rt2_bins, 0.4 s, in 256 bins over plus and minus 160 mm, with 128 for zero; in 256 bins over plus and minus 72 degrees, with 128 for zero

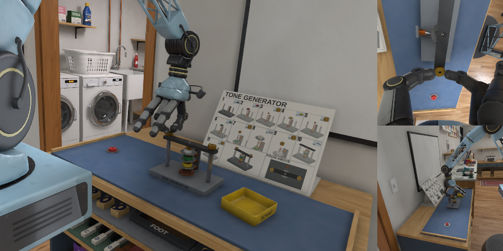R 623 49 150, -12 0 -99, -99 1 12, 18, tips 0 -22 158, 30 125 157, 0 19 160, -30 125 157. Camera -99 -438 411, 84 48 -26, 52 -85 9

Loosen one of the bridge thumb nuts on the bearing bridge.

0 128 128 128 128 128 127 252 128 130 126 128 123 133 128 123 125 128 123 133
